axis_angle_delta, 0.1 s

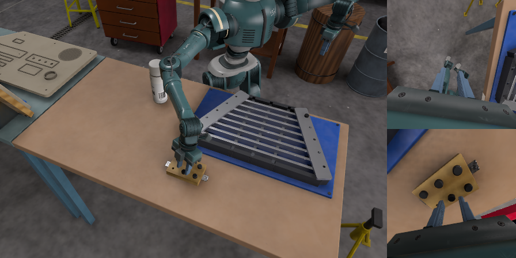R 512 -597 55, 5 -19 -98, 96 28 0, 34. L 325 246 209, 0 0 -100, 38 -92 0, 28. Base. Camera 1034 -827 936, -58 30 -75, 47 89 0

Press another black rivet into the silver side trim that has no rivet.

right position: 0.2 -0.2 -1.3; rotation: 0.11 -0.60 0.80 0.1
left position: 0.0 0.0 0.0
base: 0.0 0.0 0.0
